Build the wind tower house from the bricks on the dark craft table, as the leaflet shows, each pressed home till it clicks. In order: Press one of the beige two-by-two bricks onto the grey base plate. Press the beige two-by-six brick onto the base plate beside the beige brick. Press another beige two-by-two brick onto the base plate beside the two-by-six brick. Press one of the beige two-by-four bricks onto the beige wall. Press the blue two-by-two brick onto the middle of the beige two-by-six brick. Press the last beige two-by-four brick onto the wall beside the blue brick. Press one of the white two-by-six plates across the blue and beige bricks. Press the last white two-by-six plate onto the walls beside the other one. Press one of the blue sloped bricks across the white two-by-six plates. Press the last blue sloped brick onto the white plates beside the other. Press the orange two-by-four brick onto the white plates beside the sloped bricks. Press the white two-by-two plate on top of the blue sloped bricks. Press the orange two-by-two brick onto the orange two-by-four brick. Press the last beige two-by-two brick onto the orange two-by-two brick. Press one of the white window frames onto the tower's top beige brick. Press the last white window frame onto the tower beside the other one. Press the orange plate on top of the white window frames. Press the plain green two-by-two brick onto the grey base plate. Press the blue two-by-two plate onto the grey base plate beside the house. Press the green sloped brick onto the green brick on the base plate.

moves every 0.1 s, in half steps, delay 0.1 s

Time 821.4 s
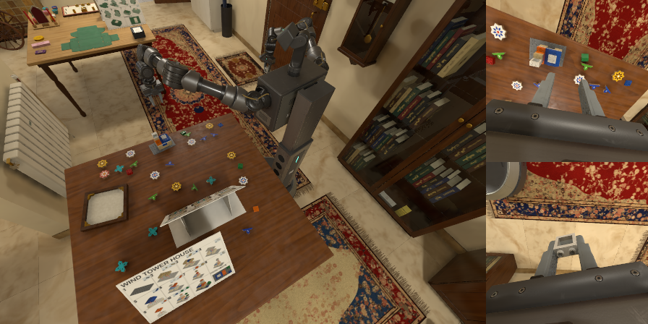C556 R563752652500600500429500571031e614659631 L383712494500600500581500559041e432641458

hold
hold
hold
B499500503
B496500511
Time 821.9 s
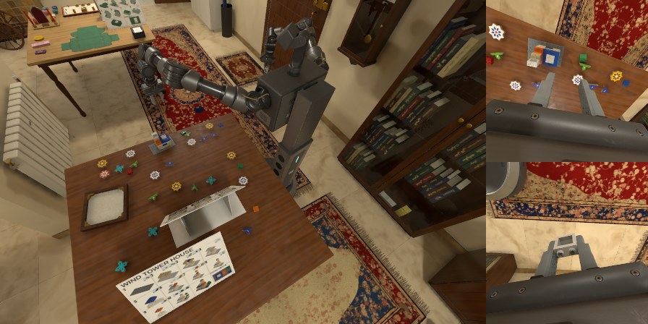C556 R563752652500600500429500571031e614659631 L384712495500600500581500559041e432641458

B491500522
R498500498 L498502496 B485500534
R496500496 L498502494 B481499545
L498502496 B477499555
R494504502 L496504500 B474499562
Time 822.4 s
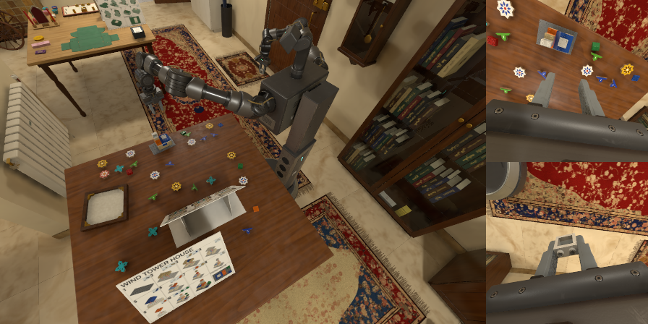C556 R553753647500600500424500565031e603659629 L387712476500600500576500565041e439641440

B471498568
B470498575
L488506508 B469498576
R492506506 B468498575
R496502502 B468498575
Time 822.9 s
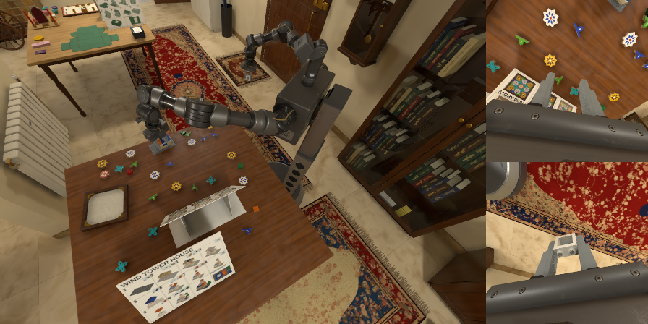C556 R520753620500600500409500541031e572660617 L410712408500600500554500584041e465641396

L498498498500498500500 B469498573
B471498569
R508502500 L506500496 B473498561
B476499554
L514492498 B481499545
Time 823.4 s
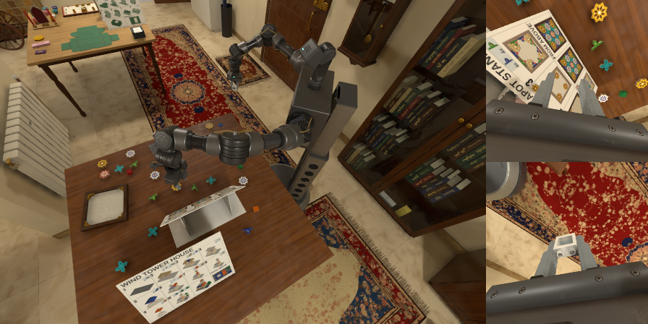C556 R496754591501600500402501517031e551659600 L440714359501600500532500595041e506641354

R504504506 B486499535
L486508512 B490499526
B495499513
R500502500 L496504502 B503499508
L502500502500502500500 B512500516
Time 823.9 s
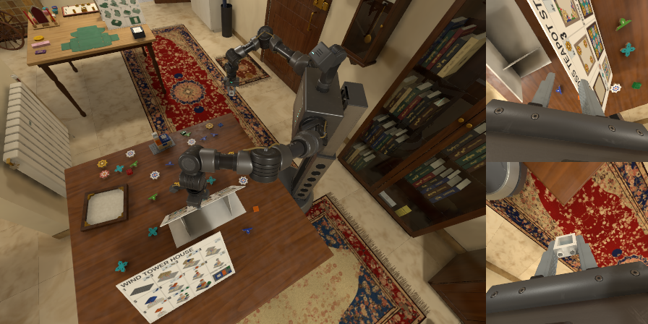C556 R490753573500600500400500504031e544659591 L465713335500600500519500598041e526641341

R498504502 L500502502 B522500530
R490508498 B532501544
B541501557
L496508494 B547502568
R498500496 L500504496500498500500 B551503576
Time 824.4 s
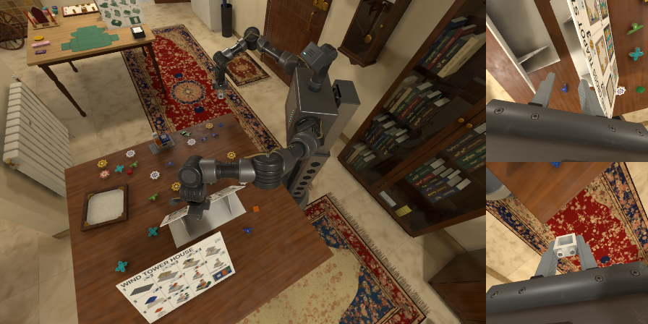C556 R466753560500600499400500493031e517659584 L467712321500600500509500600041e527641333

R500500498 L504500498 B555504582
B557504582
B558504579
B557504577
B552504571
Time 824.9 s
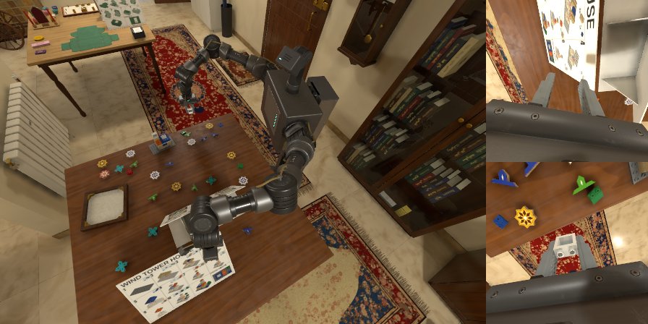C556 R416752514500600500406500466031e458659552 L484712285500600500480500598041e537641314

B547504564
B540503554
L504500504 B532502541
R502502504 L498500504 B522502527
R502502508 B512501515
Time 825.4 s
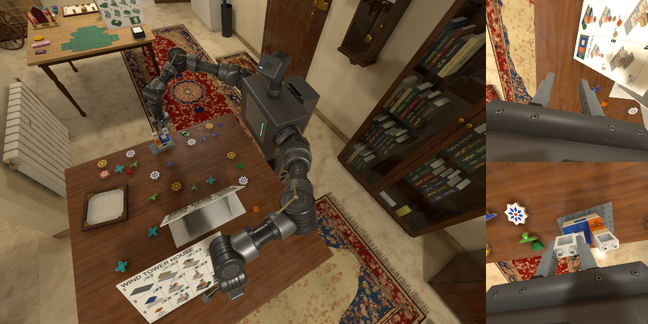C556 R386753470500600500416501446031e418659516 L502713261500600500459500591041e549641301

R502500510 L498496508500502500500
hold
hold
hold
hold
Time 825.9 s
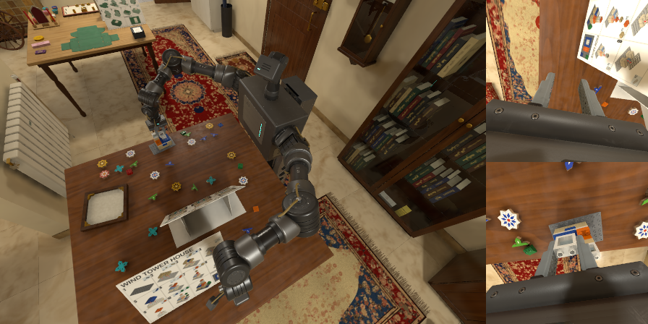C556 R383752465500600500417500444031e414659512 L505712259500600500457500590041e549640300

hold
hold
hold
hold
hold
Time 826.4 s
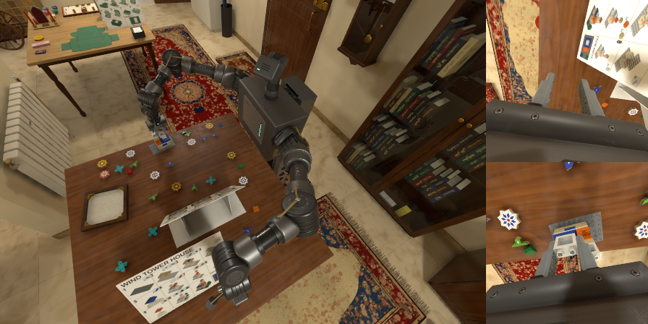C556 R383752465500600500417500444031e414659512 L504712259500600500457500591041e549641300

hold
R480484508 B500500500
R458464517500498500500
R431460528500496500500
R417476534500494500500
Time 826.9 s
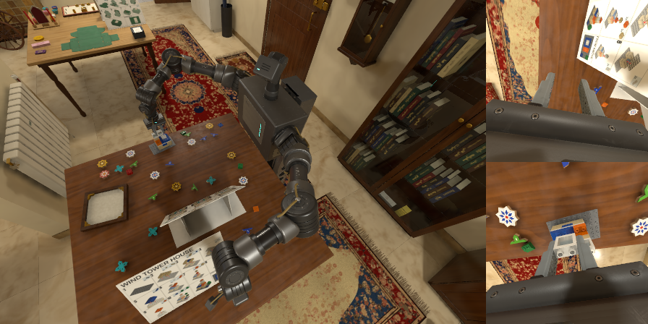C556 R379749466500600500417500444031e415657511 L504712259500600500457500590041e549641300

R431500528
R458520517
R482520508500498502500
R494510504
hold
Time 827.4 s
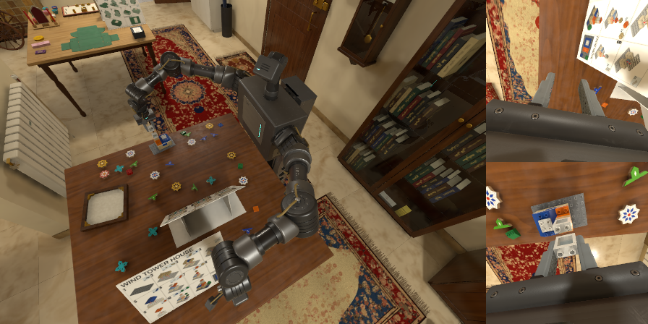C556 R366748472500600500419500441031e414659506 L504712259500600500457500590041e549641300

hold
hold
hold
hold
R498504504
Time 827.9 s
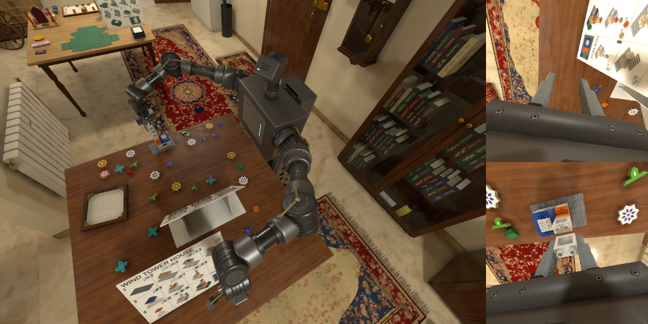C556 R366748472500600500420500441031e414658506 L504712259500600500457500590041e549641300

hold
hold
hold
R502518504
R504534506500502500500
R504546506
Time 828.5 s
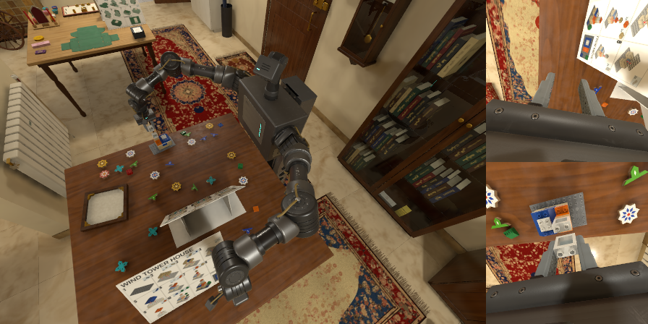C556 R366749472500600500420500441031e414659506 L504712259500600500457500590041e549641300

R500546504
R500542502
R500534500
R500522500
hold
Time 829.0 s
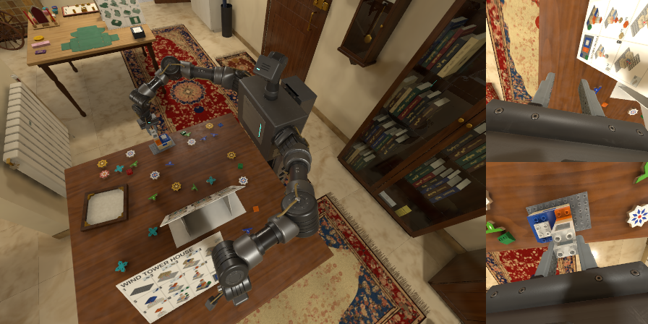C556 R367759473500600500419500441031e413665507 L504712259500600500457500590041e549641300

hold
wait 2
R500504500
R500506500
hold
R498506502
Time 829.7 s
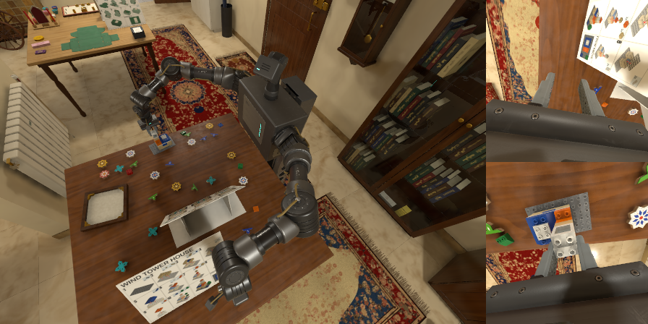C556 R367760472500600500419500441031e413666507 L504712259500600500457500590041e549641300

R498508502
R498512502
R498516502
R498522502502498498500
R498522502
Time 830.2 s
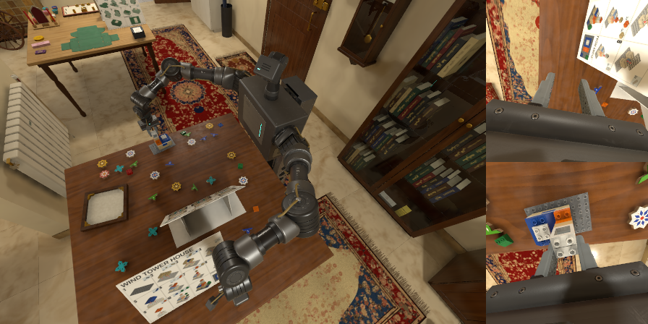C556 R367761472500600500419500441031e413667506 L504712259500600500457500590041e549641300

R500522502
hold
hold
hold
R500514502
R500506502500500500510
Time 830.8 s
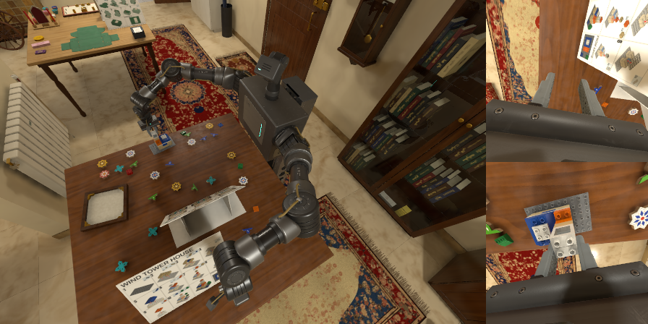C556 R367761472500600500419500441031e413667505 L505712259500600500457500590041e549641300

R500504502
hold
hold
R500496500
R498472500
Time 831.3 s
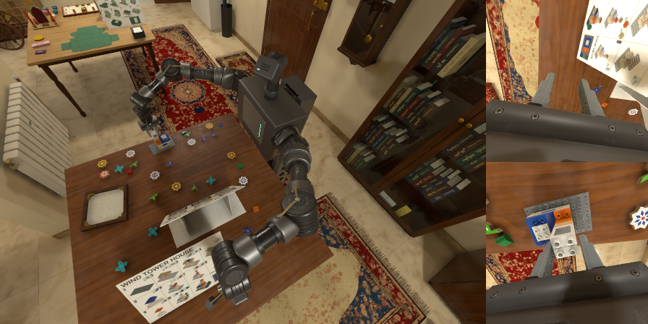C556 R367761472500600500419500441041e413667506 L504712259500600500457500591041e549641300

R500442498500498500508
R512422486502494500500
R527426469502490502500
R547464445504484506500
R562508427506478508500
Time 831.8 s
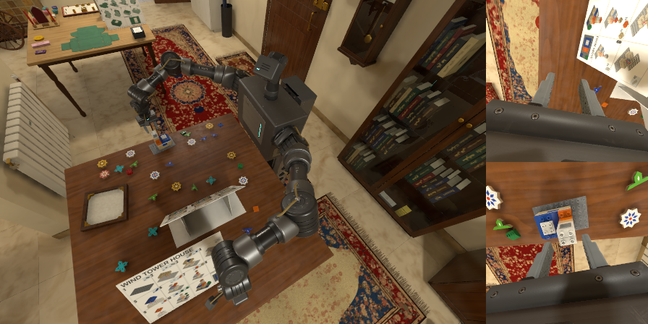C556 R369747469499600501421500438049e414657507 L504712259500600500457500590041e549641300

R570536418506472510500
R568542416506472510500
R568542418506474510500
R570540416506474508500
R572540416504472508500
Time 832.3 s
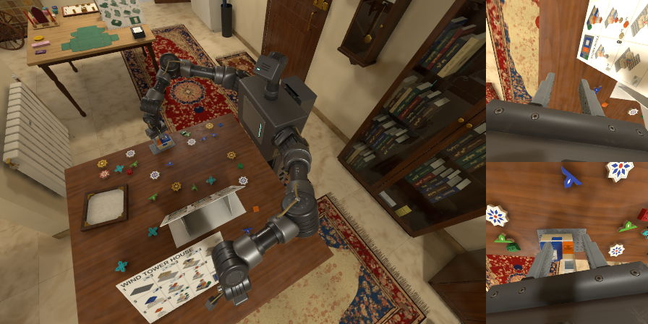C556 R386752450490599505437497423049e414657497 L504712259500600500457500590041e549641300

R570540416504472510500e512506416
R572542416506474510500
R570540416506474510500
R570540416506474510500
R570540416506472510500
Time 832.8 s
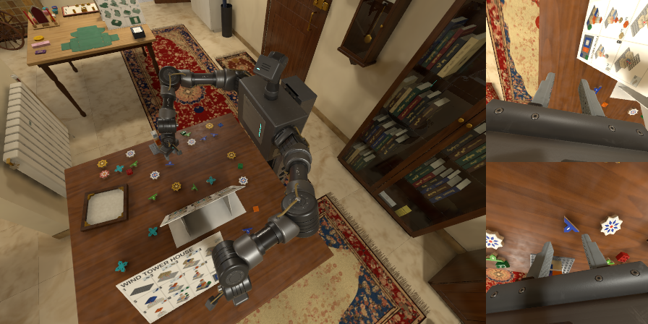C556 R404762428480598506456497410049e418661474 L504712259500600500457500590041e549640300

R570538416506474510500
R570538416504474510500
R566538420504474508500
R562536425504476508500
R547528441504482506500
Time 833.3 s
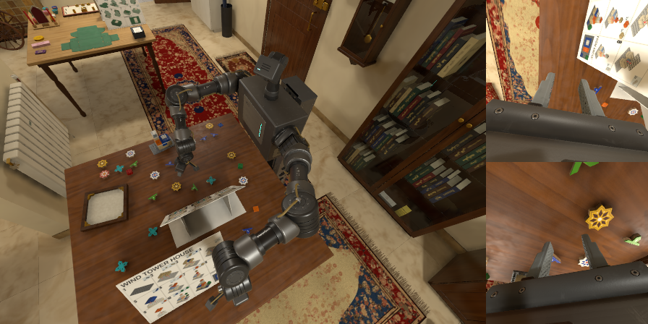C556 R422771407470595505479499402049e428669449 L504712259500600500457500590041e549640300

R531520461502486504500
R510514482
R498510498
hold
hold
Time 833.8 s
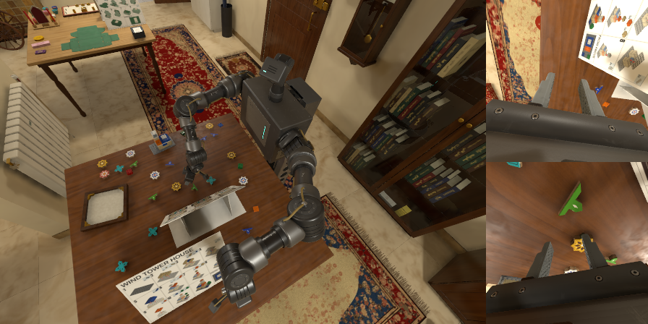C556 R431774396466594504489501401049e434673441 L506713258499600501457499590041e547640301

hold
R492508504500500500500 B498500502
B491500501
R506500494 B480500501
B469500502
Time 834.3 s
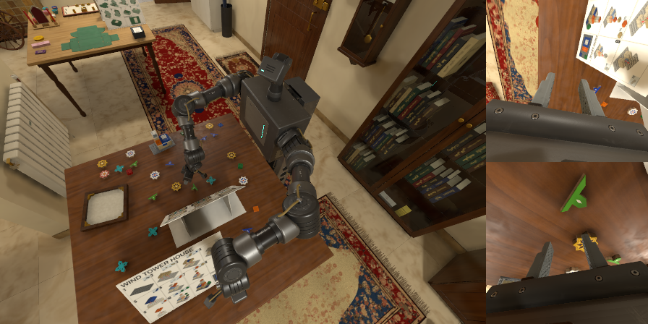C556 R429776399467594504489500401049e435673442 L504712261501600500457500590041e548639302

B459500503
B450500505
B444500506
B439500505
B435500505
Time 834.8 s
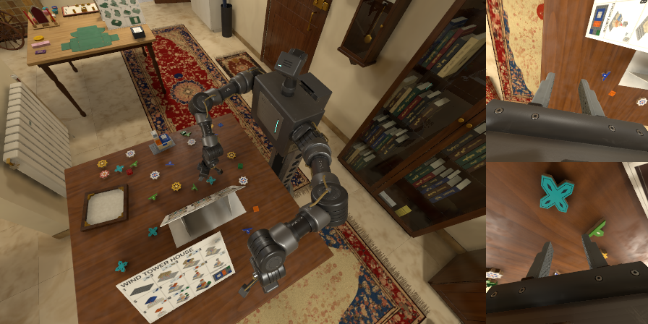C556 R453774405465594504490501400049e458673449 L531713268499600501456499590041e574640311

B433500505
B432499507
B434499507
R502498502 B438500505
B442500504
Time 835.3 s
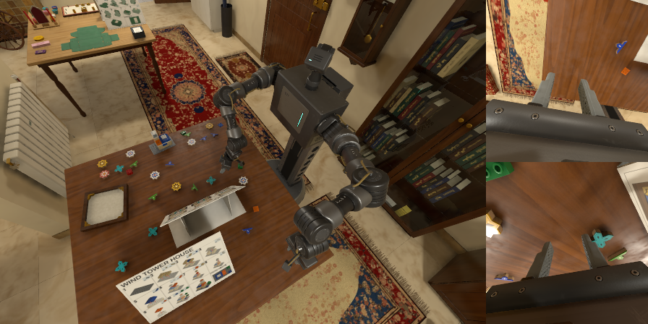C556 R484776421466594503492500400049e487672465 L563712286501600500454501589041e608638329

L512510498 B448499506
B457499506
B467499503
B477500500
L499494526 B487500497
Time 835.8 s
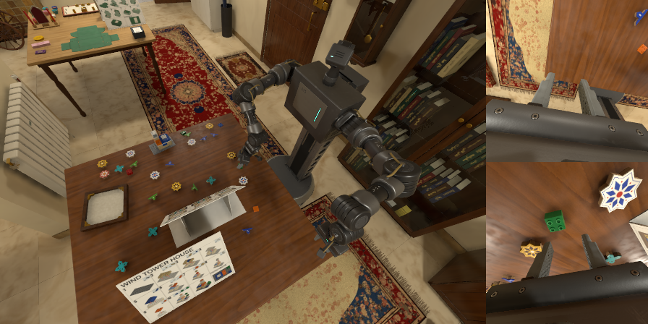C556 R508775429466594503495501400049e510671476 L592713295500600500452500588041e637638342

L503496526
L502506518504498498500
hold
hold
L504510504
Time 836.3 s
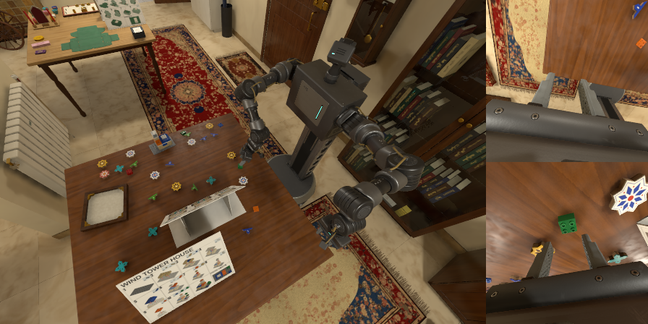C556 R511775433466594502494500400049e512671478 L592712300500600500453500588041e639638343

hold
hold
hold
hold
L506504514502500498500
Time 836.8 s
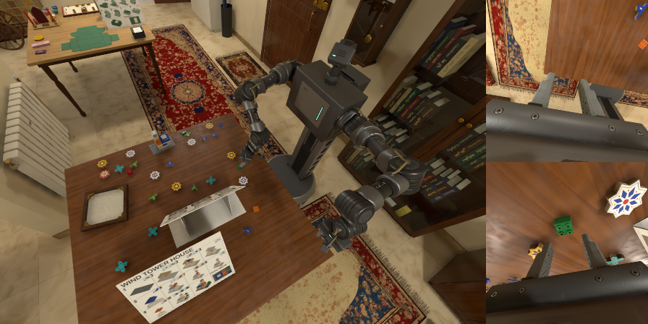C556 R511775432466594502494500400049e512671478 L593712298500600500452499588041e641638343

L506506510
R502512502500500500500 L502504508500500500500 B500500501
R500530504500502500500
R498544506e523556475
R498550506e523564477
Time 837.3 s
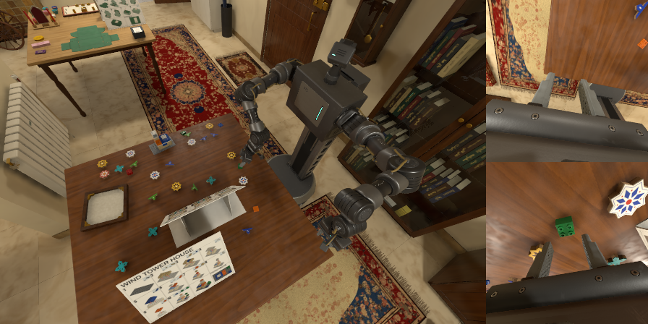C556 R511777432466594502494500400049e512673478 L593712299500600500453500588041e640638343

R498546508
R498536508
R500524508 L498502516
hold
hold
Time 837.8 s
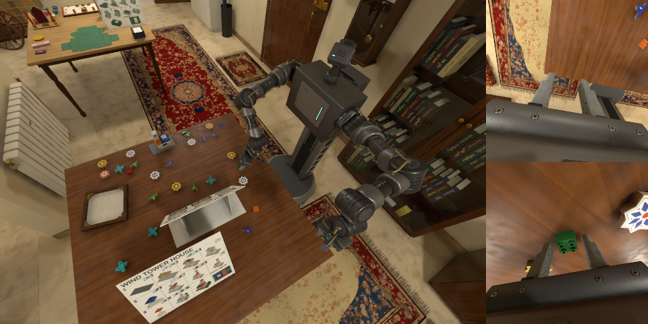C556 R511787432466594502493500400049e512683478 L593712299500600500452500588041e641637343

R498502504500502500500
R500502504500502500460 L502506510
R500502504500500500460
R500502504500498502460
R500502506500500502467
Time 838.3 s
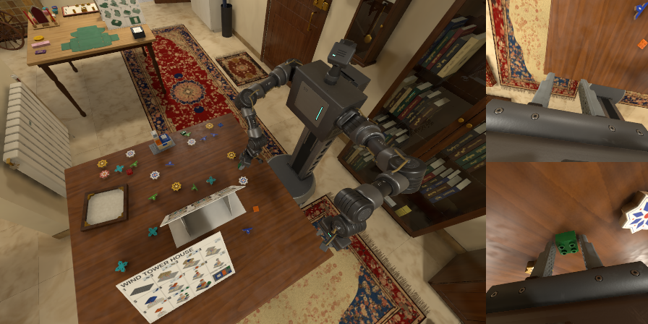C556 R511787432466594503493500400033e512683478 L593712299500600500453500588041e641637343

hold
hold
R500502504
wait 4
R500500506
hold
R500500506
hold
hold
R504476502 L485522530502502500508
